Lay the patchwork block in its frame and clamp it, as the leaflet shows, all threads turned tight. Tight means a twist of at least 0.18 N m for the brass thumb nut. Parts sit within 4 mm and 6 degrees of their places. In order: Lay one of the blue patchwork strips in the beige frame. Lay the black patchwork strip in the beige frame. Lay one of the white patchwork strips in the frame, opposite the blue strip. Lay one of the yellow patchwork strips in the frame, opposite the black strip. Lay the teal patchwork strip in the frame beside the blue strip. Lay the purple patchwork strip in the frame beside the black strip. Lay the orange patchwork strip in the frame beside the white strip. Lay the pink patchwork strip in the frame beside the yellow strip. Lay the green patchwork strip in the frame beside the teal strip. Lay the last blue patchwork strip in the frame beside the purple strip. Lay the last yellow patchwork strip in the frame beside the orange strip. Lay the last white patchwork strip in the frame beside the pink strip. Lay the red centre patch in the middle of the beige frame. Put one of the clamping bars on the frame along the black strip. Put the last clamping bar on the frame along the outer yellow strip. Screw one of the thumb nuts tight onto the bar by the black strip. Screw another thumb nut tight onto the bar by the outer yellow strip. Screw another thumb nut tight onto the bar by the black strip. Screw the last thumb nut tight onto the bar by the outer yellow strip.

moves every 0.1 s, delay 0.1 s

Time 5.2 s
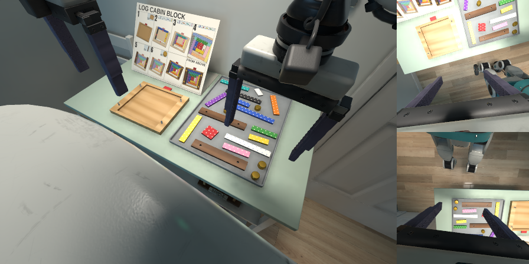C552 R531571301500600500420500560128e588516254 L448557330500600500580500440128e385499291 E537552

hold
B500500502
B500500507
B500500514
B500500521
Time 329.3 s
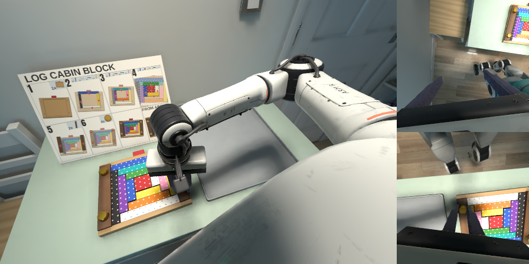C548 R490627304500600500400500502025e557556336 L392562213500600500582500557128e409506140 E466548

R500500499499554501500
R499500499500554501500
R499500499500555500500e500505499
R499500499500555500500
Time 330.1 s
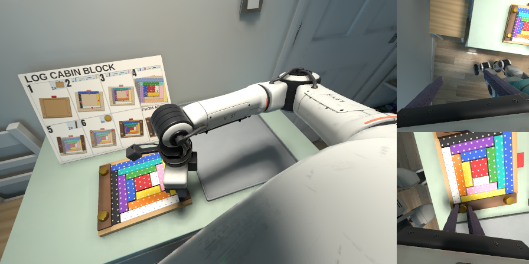C548 R490627304500600500509500600025e558563335 L392562213500600500582500557128e409506141 E466548

R499500500500554501500
R499500500501554501500
R499500501500555500500e500507498
R499500501500555500500
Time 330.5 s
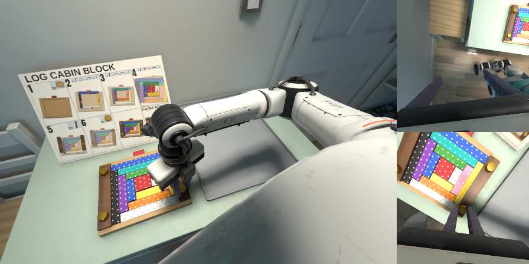C548 R490627303500600500579500561025e558568333 L392562213500600500582500557128e409506141 E466548

R499500501500554500500
R500500501501554500500
R500500501501555500500
R500500501500555500500
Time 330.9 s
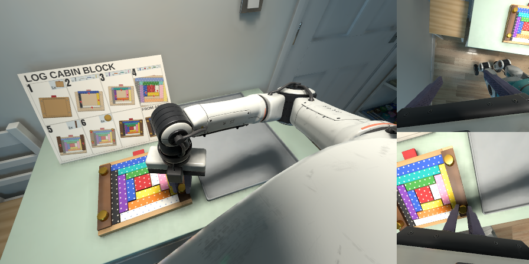C548 R490626303500600500599500484025e558571332 L392561213500600500582500557128e409506141 E466548

R500500501500551500510
R500500501500532500509
hold
hold
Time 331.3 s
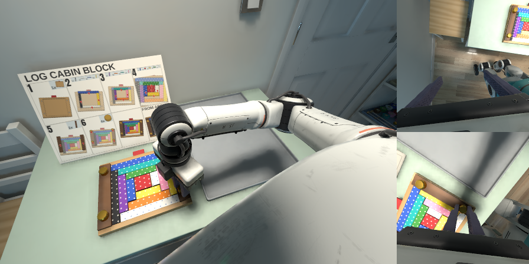C548 R490626304500600500566500425025e558575330 L392561213500600500582500557128e409506141 E466548

hold
hold
R501500499500500500500
hold
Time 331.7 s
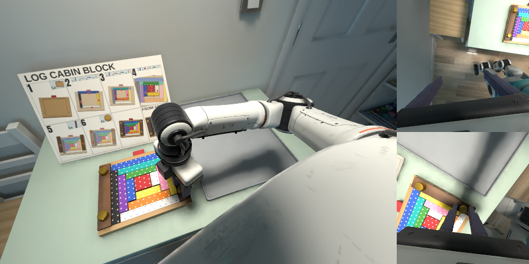C548 R490626304500600500565500424034e558575330 L392561213500600500582500557128e409506141 E466548

hold
hold
R500500500500477500500
R500500500500454500500
R499500500500446500500
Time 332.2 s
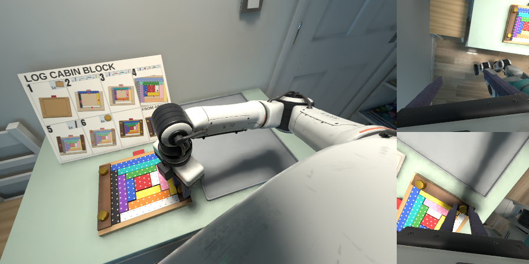C548 R490626304500600500575500433034e559575330 L392561213500600500582500557128e409506141 E466548

R499500500500446500500e499486506
R500500500500446500500
R500500500500446500500
R500500500500445500500
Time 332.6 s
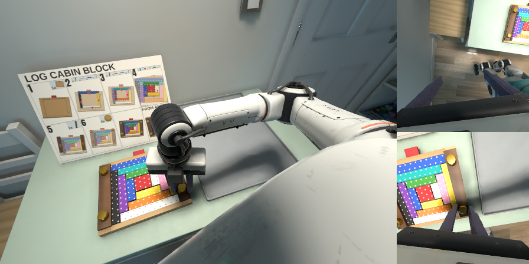C548 R490627304500600500600500508034e558569333 L392562213500600500582500557128e409506141 E466548

R500500500500445500500
R500500500500446500500
R500499500500446500500
R500500500500445500500
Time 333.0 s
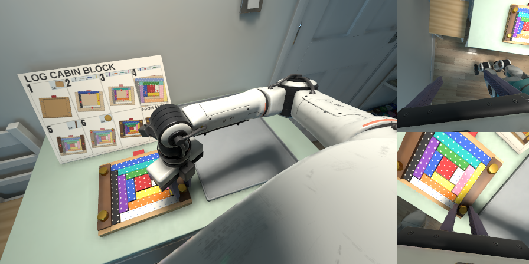C548 R490627304500600500562500579034e558566334 L392562213500600500582500557128e409506141 E466548

R500500500500445500500
R500500500500446500500
R500500500499446500500
R500500500499446500500
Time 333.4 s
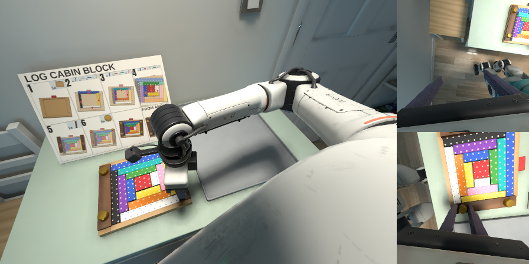C548 R490627304500600501484499599034e558562335 L392562213500600500582500557128e409506141 E466548

R500500500500446500500e499489503
R500500500500445500500
R500499500500445500500
R500500500500446500500
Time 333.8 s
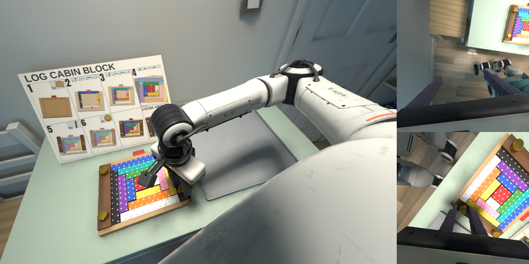C548 R490627304500600500417500556034e558558336 L392562213500600500582500557128e409506141 E466548

R500500500500446500500
R499500500500445500500
R500500500500445500500
R500500500500446500500
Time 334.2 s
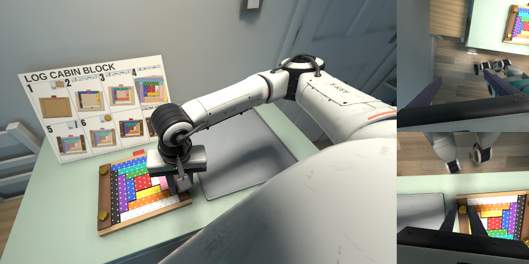C548 R490627304500600500403500477034e557555337 L392562213500600500582500557128e409506141 E466548

R500500500500446500500
R500500500500446500500
R500500500501445500500e498489502
R500500500501445500500
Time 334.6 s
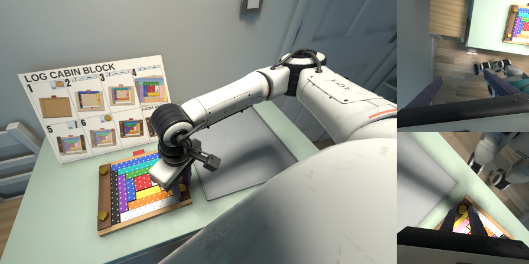C548 R490627304500600500459500409034e557551337 L392562213500600500582500557128e409506141 E466548

R500500500500449500500
R500500500500469499500
R500500500500489500500
hold
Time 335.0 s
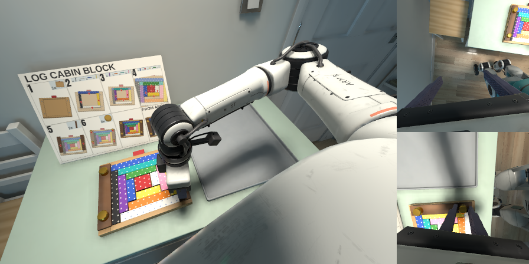C548 R490627304500600500516500401034e556550338 L392562213500600500582500557128e409506141 E466548

R500500500500500500466
hold
hold
hold
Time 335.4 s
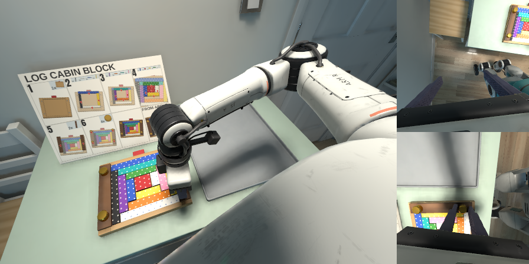C548 R490627303500600500518500402034e556550338 L392562213500600500582500557128e409506141 E466548

hold
hold
hold
hold
hold
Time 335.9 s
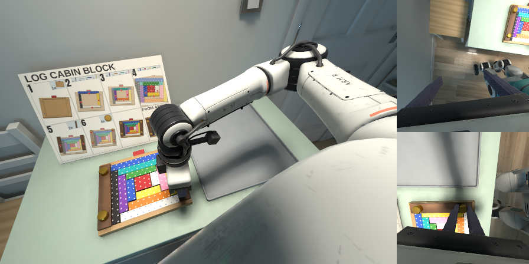C548 R490627304500600500518500402025e556549338 L392562213500600500582500557128e409506141 E466548

hold
R501500500500504500500
R501500500500523500500
R501500500500543500500
R500500500500553500500
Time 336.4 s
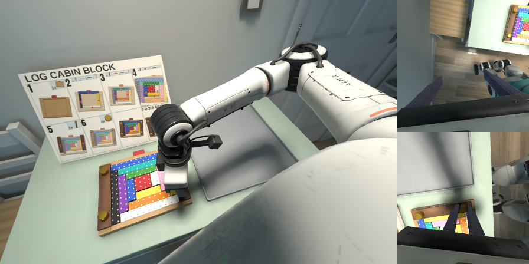C548 R490627304500600500484500401025e557551338 L392562213500600500582500557128e409506141 E466548

R500500500500555500500
R500500500500554500500
R500500499500554500500
R500500499500555500500
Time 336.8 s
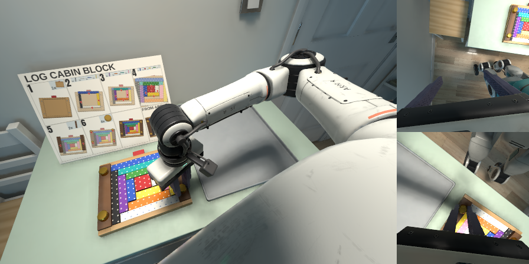C548 R490627304500600500423500436025e557553337 L392562213500600500582500557128e409506141 E466548

R500500499500555500500
R500500499500554500500e500505499
R500500499500554500500
R500500499500554501500
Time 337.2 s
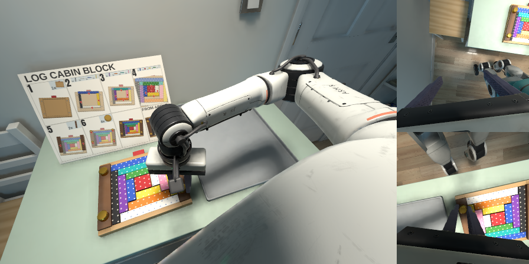C548 R490627304500600500401500513025e557556336 L392562213500600500582500557128e409506141 E466548

R499500499500554501500
R499500499500555501500
R499500499500555501500
R499500499500554501500e502504499
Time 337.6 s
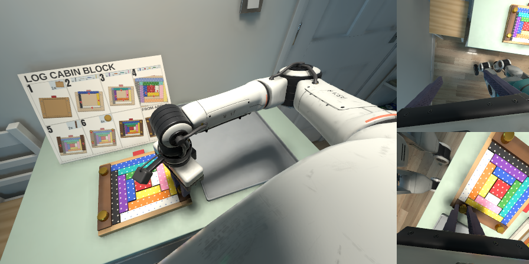C548 R490627304501600500442500581025e558560336 L392562213500600500582500557128e409506141 E466548

R499500499500554501500
R499500500500555501500
R499500500500555501500
R499500500500554500500
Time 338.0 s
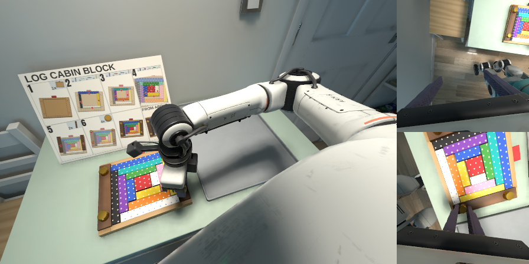C548 R490627304500600500520500598025e558563335 L392562213500600500582500557128e409506141 E466548

R499500500500554500500
R499500500500555500500
R499500500501555500500
R499500501501555500500
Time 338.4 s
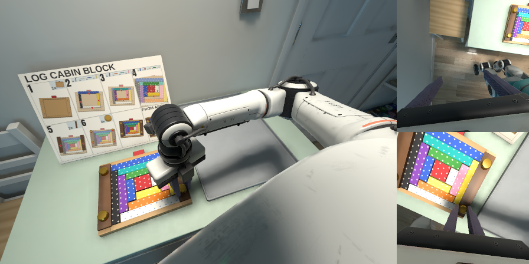C548 R490627303500600500585500552025e558567333 L392562213500600500582500557128e409506141 E466548

R499500501500554500500
R500500501500554500500
R500500501501555500500e500508497
R500500501501555500500
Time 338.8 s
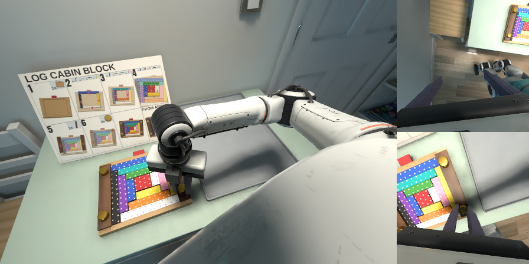C548 R490627303500600500596500473025e559572332 L392562213500600500582500557128e409506141 E466548

R500500501500551500510
R500500500500532500509
hold
hold
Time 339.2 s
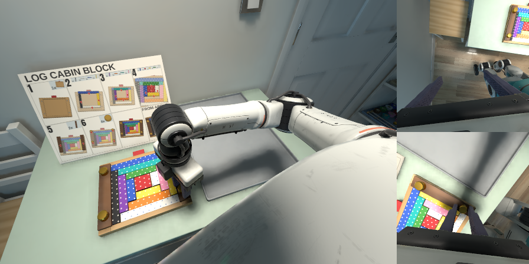C548 R490627304500600500565500424035e558575330 L392562213500600500582500557128e409506141 E466548

hold
hold
R500500500
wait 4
R500500500500478500500
R500500500500455500500
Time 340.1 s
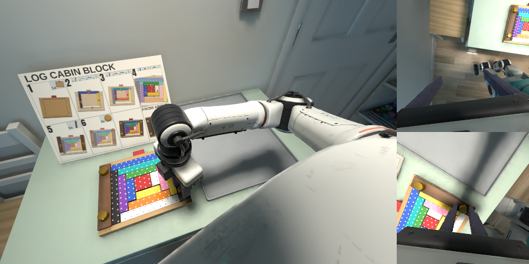C548 R490627304500600500565500424034e558575330 L392562213500600500582500557128e409506141 E466548

R500500500500446500500
R500500500500445500500
R500500500500445500500
R500500500500446500500
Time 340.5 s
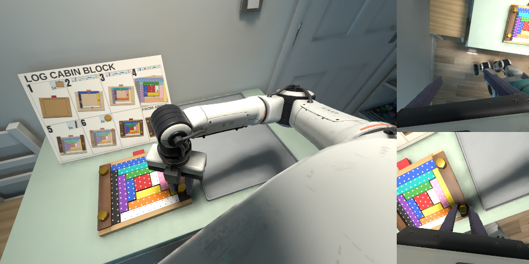C548 R490627304500600500599500488034e558571332 L392562213500600500582500557128e409506141 E466548

R500499500500446500500
R500500500500446500500
R500500500500446500500e501487505
R500500500500445500500
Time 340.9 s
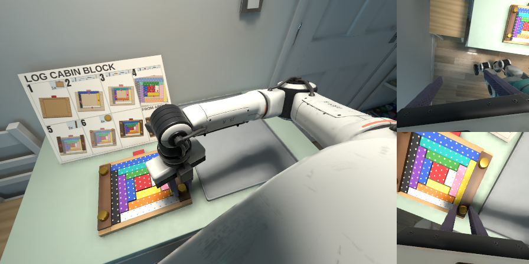C548 R490627304500600500576500564034e558567333 L392562213500600500582500557128e409506141 E466548

R500500500500445500500
R500500500499446500500
R500499500499446500500
R500500500500446500500
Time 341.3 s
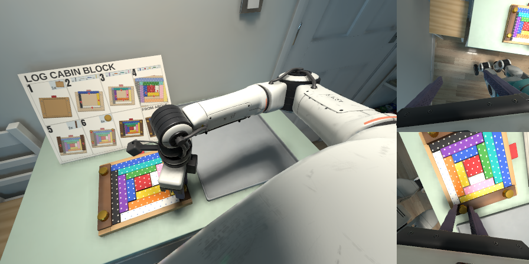C548 R490627304500600500505500600034e558562335 L392562213500600500582500557128e409506141 E466548

R500500500500445500500
R500500500500445500500
R500500500500446500500
R500500500500446500500
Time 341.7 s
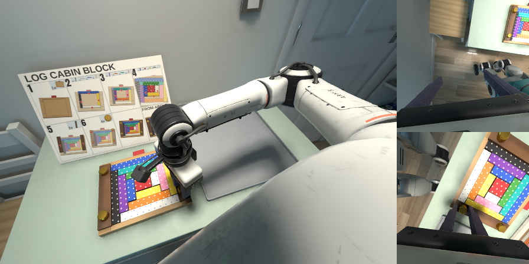C548 R490627304500600500430500571034e558559336 L392562213500600500582500557128e409506141 E466548

R500500500500445500500
R500500500500445500500
R500500500500446500500e498490502
R500500500500446500500
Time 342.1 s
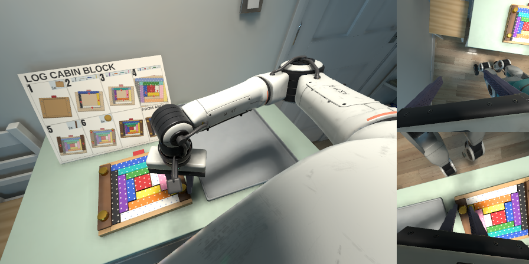C548 R490627304500600500400500497034e558556337 L392562213500600500582500557128e409506141 E466548

R500500500500446500500
R500500500500445500500
R500500500501445500500
R500500500501446500500
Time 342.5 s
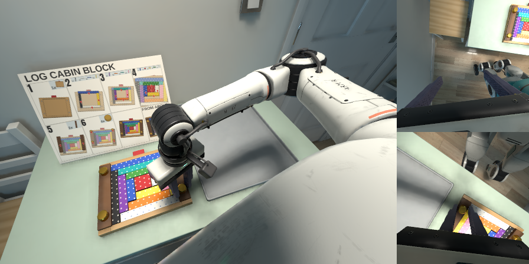C548 R490627304500600500434499425034e557553337 L392561213500600500582500557128e409506141 E466548

R500500500500446500500
R500500500500449499500
R500500500500468499500
R500500500500489500500
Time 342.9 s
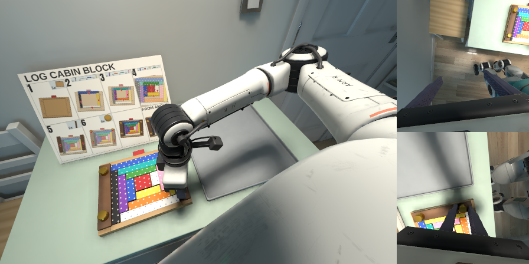C548 R490627304500600500508500400034e556550338 L392561213500600500582500557128e409506141 E466548

hold
R500500500500500500466
hold
hold
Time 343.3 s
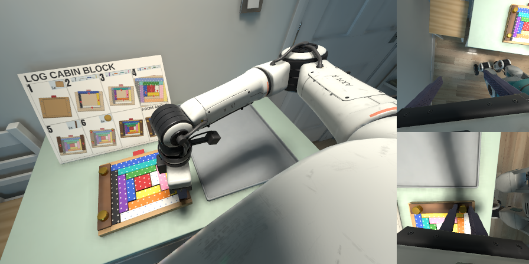C548 R490627304500600500518500402034e556550338 L392561213500600500582500557128e409506141 E466548

hold
hold
hold
R500500500500504500500
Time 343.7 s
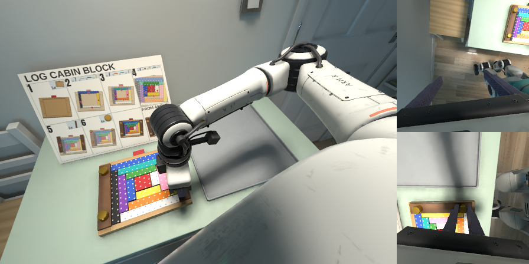C548 R490627304500600500518500402024e556550338 L392561213500600500582500557128e409506141 E466548

R500500500500523500500
R500500500500543500500e501501500
R500500500500553500500
R500500500500555500500
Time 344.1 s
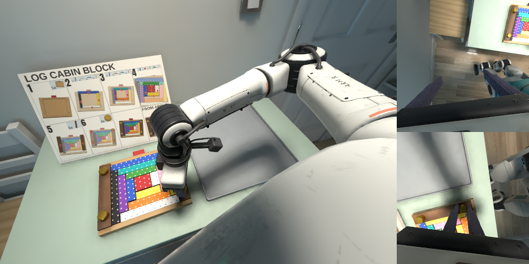C548 R490627304500600500484500401024e556551338 L392561213500600500582500557128e409506141 E466548

R500500499500554500500
R500500499500554500500
R500500499500555500500
R500500499500555500500
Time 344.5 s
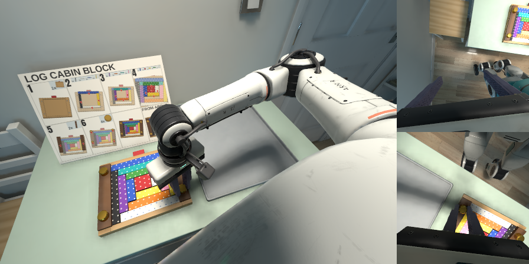C548 R490627304500600500417500444024e557554337 L392562213500600500582500557128e409506140 E466548

R500500499500554500500
R500500499500554500500
R500500499500554500500
R499500499500554500500e500505499
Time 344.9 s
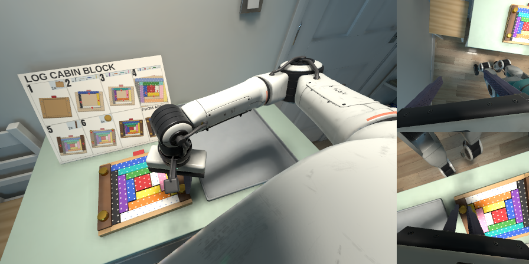C548 R490627304500600500403500523024e557557336 L392562213500600500582500557128e409506140 E466548

R499500499500555500500
R499500499500555501500
R499500499500554501500
R499500500500554501500
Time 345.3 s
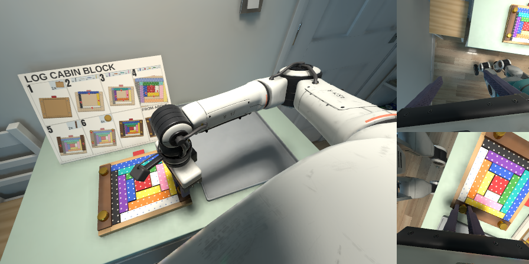C548 R490627304500600500451500587024e558560336 L392562213500600500582500557128e409506141 E466548

R499500500500555500500
R499500500500555500500
R499500500500554500500
R499500500501554501500e500506498
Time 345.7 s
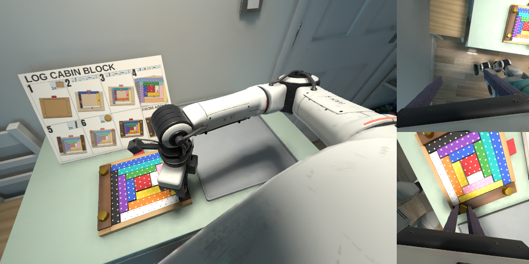C548 R490627304500600500530500595024e558564334 L392562213500600500582500557128e409506141 E466548

R499500500501555501500
R499500500500555500500
R499500501500554500500
R499500501500554500500
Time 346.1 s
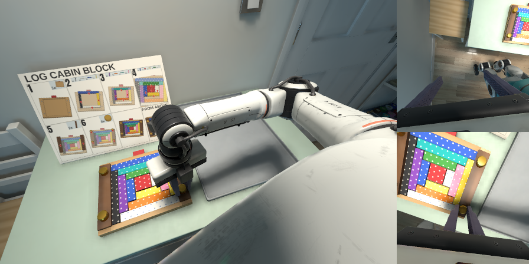C548 R490627303500600500594500534024e558569333 L392562213500600500582500557128e409506141 E466548

R499500501500555500500
R500500501500555500500
R500500501500555500500
R500500500500551500510e499507496
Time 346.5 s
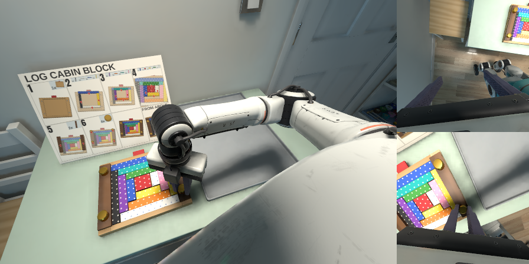C548 R490627304500600500593500464024e559573331 L392562213500600500582500557128e409506141 E466548

R500500500501531500500
R500500500500511500500
R500500500500502500500
hold
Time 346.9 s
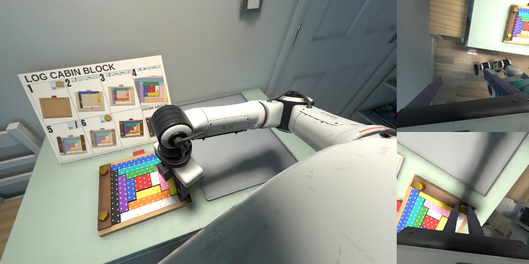C548 R490627304500600500565500424030e559575330 L392562213500600500582500557128e409506141 E466548

hold
hold
hold
R500500500500478500500
R500500500500456500500
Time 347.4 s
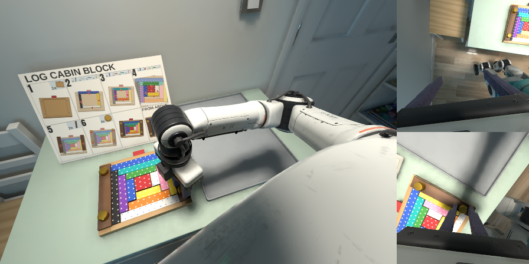C548 R490627304500600500568500427034e559575330 L392562213500600500582500557128e409506141 E466548

R500500500500449500500
R500500500500449500500
R500500500500448500500
R500500500500448500500
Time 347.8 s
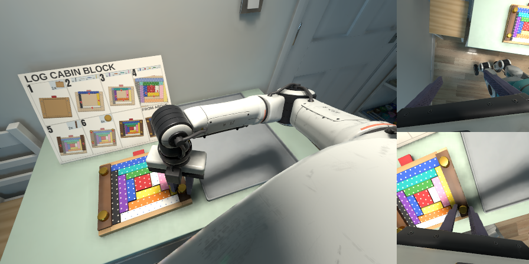C548 R490627304500600500600500494034e559571332 L392562213500600500582500557128e409506141 E466548

R500499500500448500500
R500500500500449500500
R500500500500449500500
R500500500500448500500
